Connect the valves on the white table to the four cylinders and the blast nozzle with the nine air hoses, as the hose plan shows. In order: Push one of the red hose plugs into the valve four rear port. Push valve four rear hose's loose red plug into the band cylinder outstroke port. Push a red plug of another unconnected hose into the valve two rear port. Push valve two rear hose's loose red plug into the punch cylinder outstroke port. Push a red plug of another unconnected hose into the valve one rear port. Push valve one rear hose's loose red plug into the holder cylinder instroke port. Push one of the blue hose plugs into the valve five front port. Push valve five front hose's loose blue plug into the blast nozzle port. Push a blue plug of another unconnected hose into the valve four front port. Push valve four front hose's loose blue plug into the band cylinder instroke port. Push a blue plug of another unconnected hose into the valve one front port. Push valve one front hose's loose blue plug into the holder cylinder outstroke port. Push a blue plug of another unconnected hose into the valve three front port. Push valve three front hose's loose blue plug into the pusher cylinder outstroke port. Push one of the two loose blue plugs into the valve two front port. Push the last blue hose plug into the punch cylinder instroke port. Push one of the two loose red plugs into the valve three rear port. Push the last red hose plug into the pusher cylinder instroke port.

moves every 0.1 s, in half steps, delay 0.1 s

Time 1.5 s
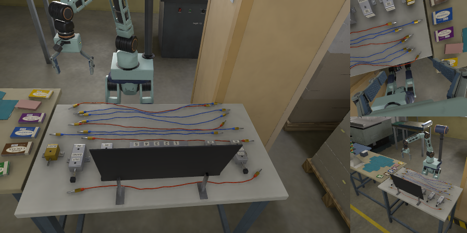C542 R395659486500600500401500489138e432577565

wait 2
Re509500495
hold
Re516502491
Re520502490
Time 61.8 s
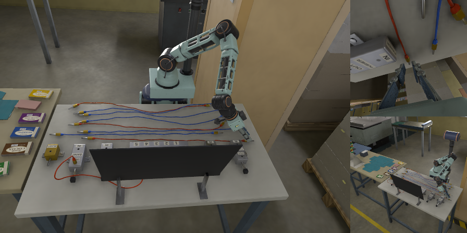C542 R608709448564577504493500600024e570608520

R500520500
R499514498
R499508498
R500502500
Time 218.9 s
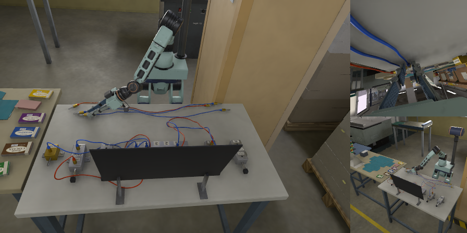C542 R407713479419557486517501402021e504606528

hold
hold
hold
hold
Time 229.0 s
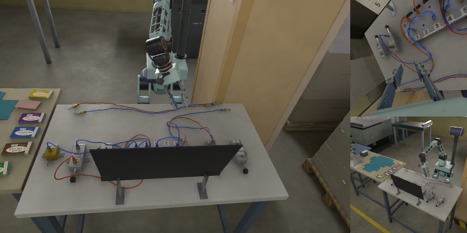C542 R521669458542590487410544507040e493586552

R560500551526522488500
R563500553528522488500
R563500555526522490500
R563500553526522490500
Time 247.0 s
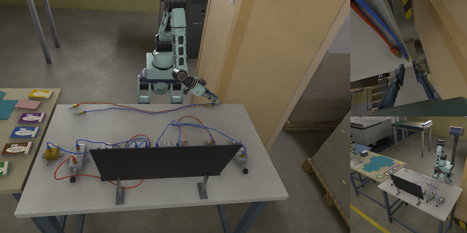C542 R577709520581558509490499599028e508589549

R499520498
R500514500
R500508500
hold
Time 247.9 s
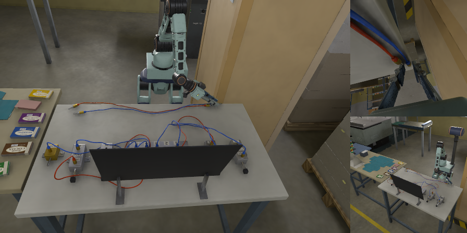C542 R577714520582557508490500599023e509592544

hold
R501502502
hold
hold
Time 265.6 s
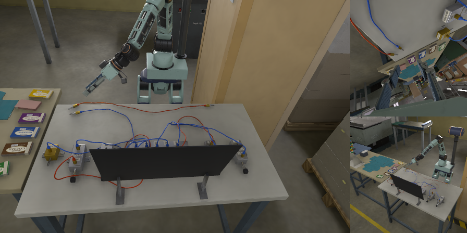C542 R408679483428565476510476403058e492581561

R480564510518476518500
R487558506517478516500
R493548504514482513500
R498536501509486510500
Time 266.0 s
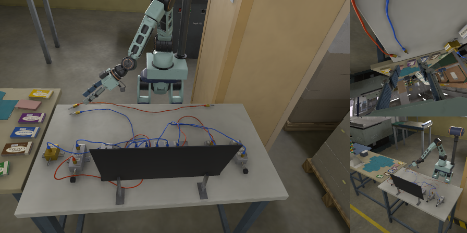C542 R403695486424559472531495405058e493587549

R500520500505492505500
R500508500
hold
hold
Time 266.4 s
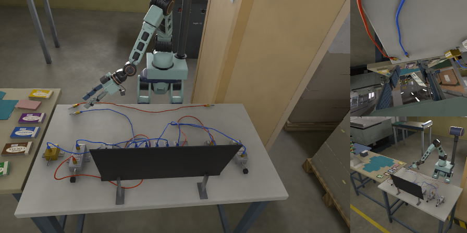C542 R403700486424557470538501407058e492590545

R498500499500498500464
R489506497500496500500
R478514496500494500500
R469522492500492500500
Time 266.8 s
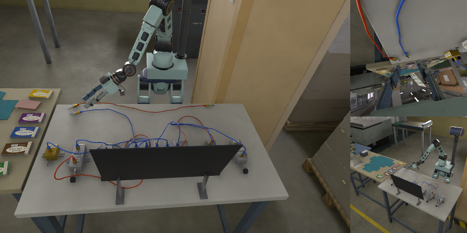C542 R402701486424557469539501408049e491590545

R466526491498490501500
R475532493498492501500
R484536496500494500500
R495532497
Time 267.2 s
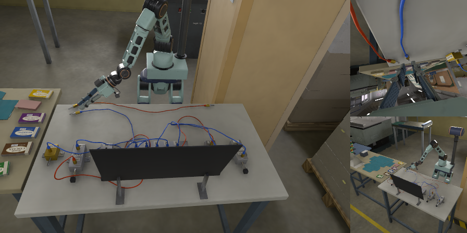C542 R395707485426557464544501410022e483593542

R498526501
R501522502
R500518500
hold
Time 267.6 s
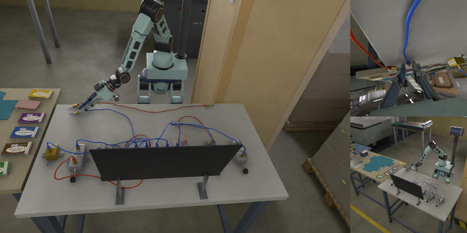C542 R395713484427557463546501411022e480597538

hold
R500504500500500500500
R500504500500500500478
hold
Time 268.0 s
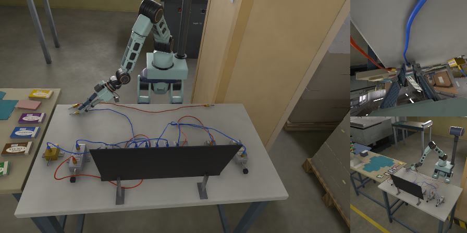C542 R395714484426557463546501411022e479598538

hold
hold
hold
hold
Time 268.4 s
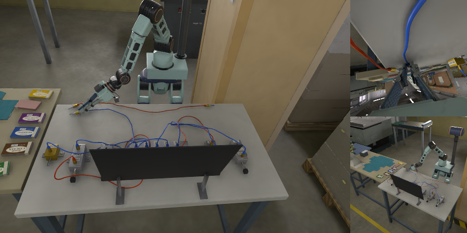C542 R394714484426557463546501411010e479598538

R500492500499502498500
R500472500500504494500
R503448497499508488500
R509434493495514483500
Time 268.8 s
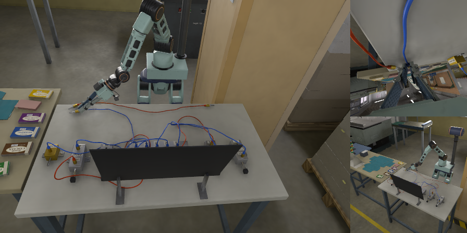C542 R394710484427559464544499410010e481596540

R509440489495516481500e567480516
R510456485495512483500e566496498
R509466481495508489500e518490512
R508470485495508489500e469476538
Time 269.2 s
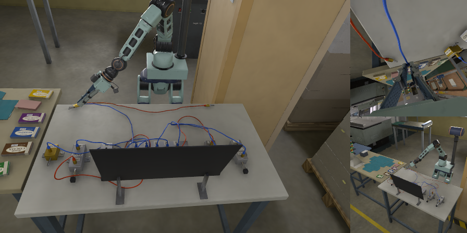C542 R397698481433567468535490407010e492591544

R506470492496510487500e455474546
R509460487497512482500
R517446479495516476500
R521438477494518471500
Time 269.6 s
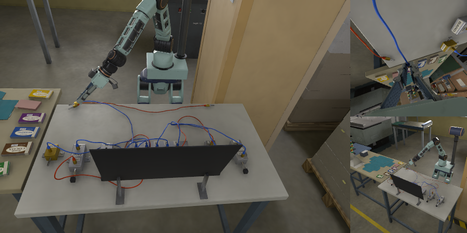C542 R398690478437573472525484404010e485586553

R522434475491518469500
R523434471491520467500
R523434471491520469500
R521434471491520469500
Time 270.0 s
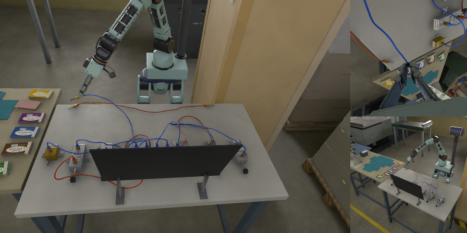C542 R403675472452584475505474404010e478583560

R521434473491520469500
R524442468491520469500
R528454461491520469500
R534470451491520469500
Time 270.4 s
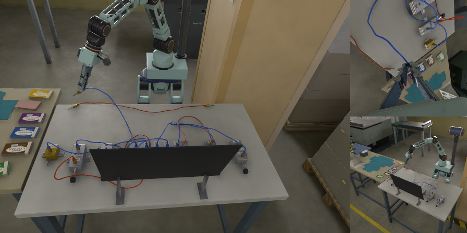C542 R408662466468592475484469406010e474585560

R538488443492522471500
R542498436492522471500
R543500434491520469500
R544500435491520469500
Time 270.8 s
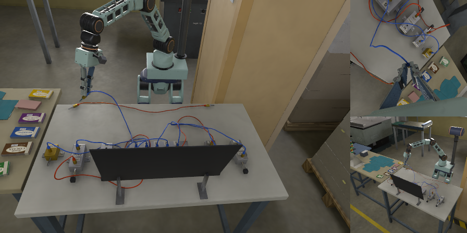C542 R417659453485595474462470413010e469591551

R544502435491520469500
R546502435491520469500
R544500435491522469500
R543502440489522470500
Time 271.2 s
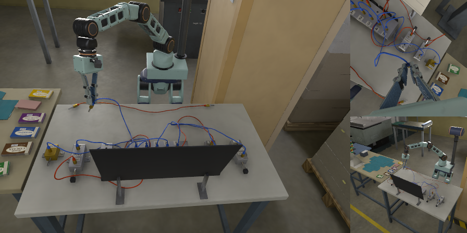C542 R426659438503595469442476422010e464601540

R546506443489520470500
R543516448489520470500
R534530453491520469500
R521550459492520471500
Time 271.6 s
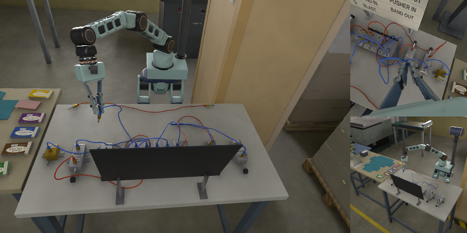C542 R436662426518590460426486434010e461610534

R510576468493518475500
R503588482493514481500
R500588494494510487500
R498574501497506490500
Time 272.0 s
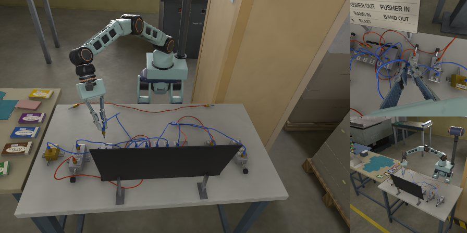C542 R438678420528584453417496444010e456614533

R500558500498504494500
R500534500
R501514502500502500500
hold
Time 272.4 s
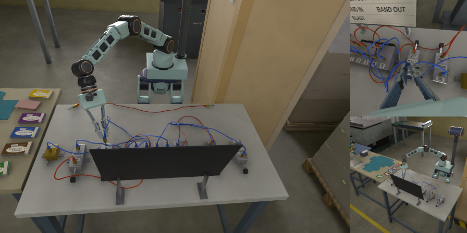C542 R438689420530582451416499446010e454615533

R500500500500500500500
R500500500
hold
hold
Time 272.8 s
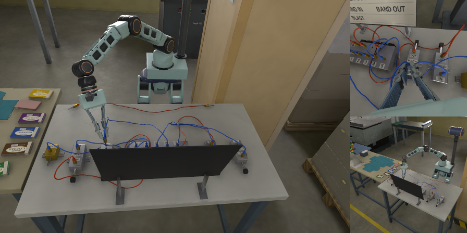C542 R438689421530582451416499447010e454615533

hold
hold
hold
R500504500
R499508498
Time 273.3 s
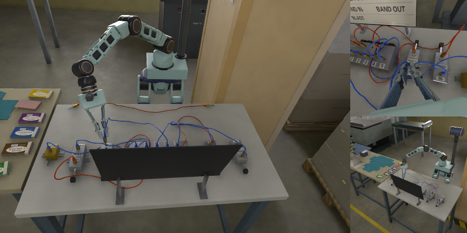C542 R438689421530582451416499446010e454615533

R499510498
R499510498
R500510500
R500512500
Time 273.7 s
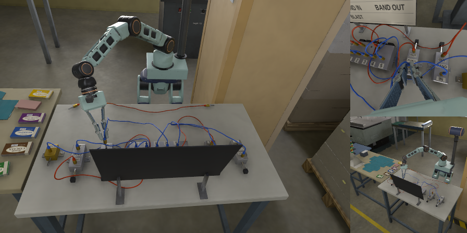C542 R438691420530582451416499446010e453616533

R500512500
R500512500
R500516500
R500522500
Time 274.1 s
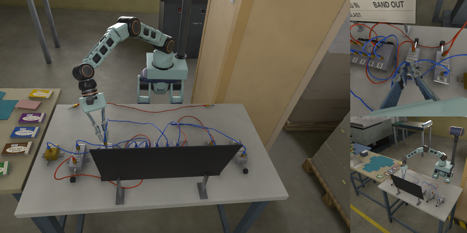C542 R438694420530582451416499447010e453617533

R500524500
R500528500
R500534500
R500534500
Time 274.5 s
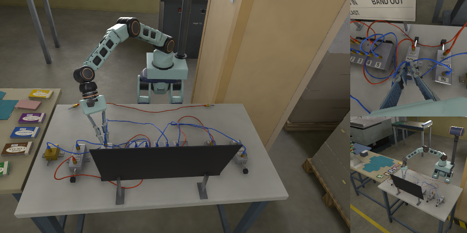C542 R438697420530582451416498446010e452618532

R498542501
R498550501
R498556501
R500556500
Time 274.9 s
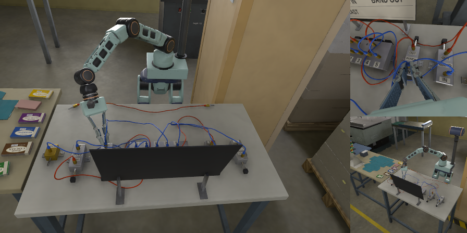C542 R438699420530581449416498446010e451619532

R500554500
R500558500
R500560500
R500558500
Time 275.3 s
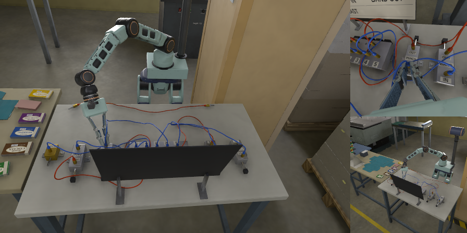C542 R438700420531579448416497447010e450619533

R500538500
R500518500
R500504500
R500496500
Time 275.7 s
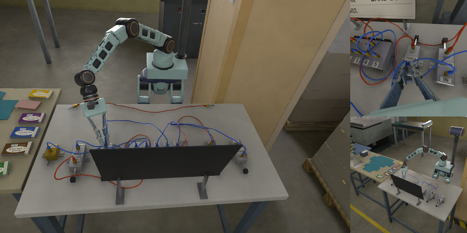C542 R438700420530581449416498447010e451619533

R500494500
hold
hold
R501498502
hold
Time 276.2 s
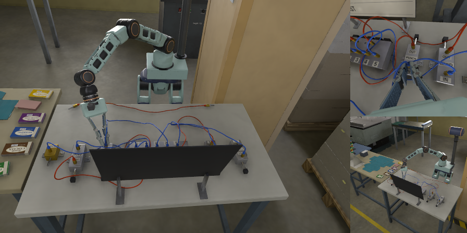C542 R438700420530582451416499446010e452619532

hold
hold
R500498500500500500513
hold
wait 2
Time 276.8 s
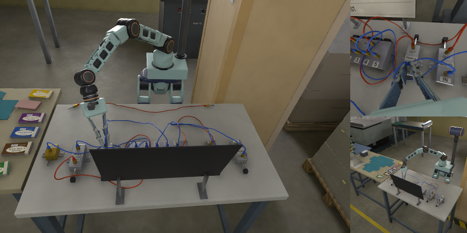C542 R438700420529582451416499446018e452619532

R497496505
R492478515
R486458523
R480442533499496504500
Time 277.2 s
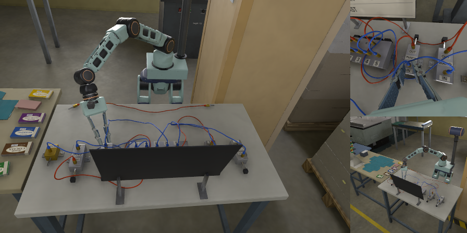C542 R438698421530582451415499447024e452617533

R478436540500492508516
R474434541503486518500
R477440538503480524500
R482448532504476528500
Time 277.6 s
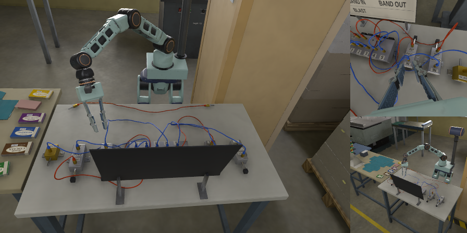C542 R432684429526584453419493442034e453608540

R482454530504478528500
R481456528502478529500
R479462535502476529500
R474474541504476528500
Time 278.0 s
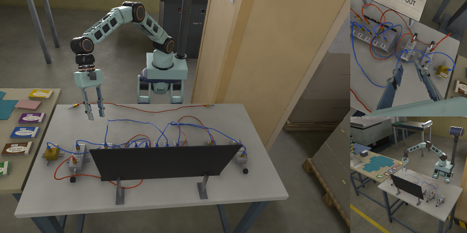C542 R429673436515590458433478429040e458602544

R469484546504478528500
R465492554502478529500
R465498558502478529500
R465500558502478529500
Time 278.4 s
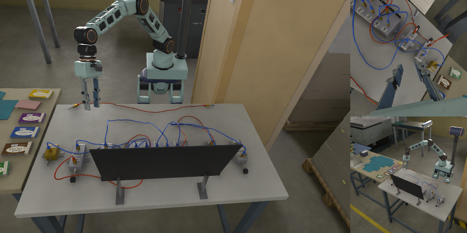C542 R422669447503592461453467418040e461594551

R464500556504478528500
R465500558504478528500
R465500558504478528500
R465500558504478528500
